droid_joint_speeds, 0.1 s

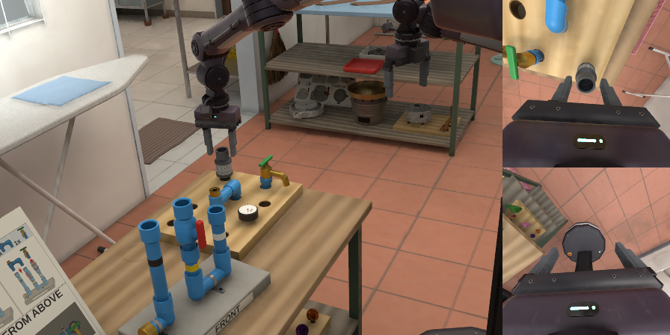R joints -4 3 -29 114 0 -108 29, 371 -57 1015, 0 0 -100, 0 -100 0, 110. L joints 66 39 -95 41 -62 3 44, 551 420 912, 0 0 -100, 75 66 0, 54. Torso joints 929. Base. Camera -760 1041 1588, 79 -42 -45, -51 -86 -8

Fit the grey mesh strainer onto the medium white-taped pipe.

[0.00, 0.00, 0.00, 0.00, 0.00, 0.00, 0.00, 0.00, -0.06, -0.14, -0.02, -0.25, 0.05, 0.09, -0.08, 0.87, 0.000, 0.000, 0.000, 0.00]
